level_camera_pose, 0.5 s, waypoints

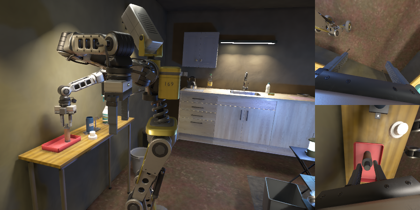R -537 404 1149, 0 100 0, 100 0 2, 33. L -99 174 531, 0 100 0, -8 0 -100, 110. Base. Camera 517, 1 22 98, 100 -4 0
R366601537500600500600500502033 L475543383500600500492500400110 B500500500

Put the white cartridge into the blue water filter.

R371589541
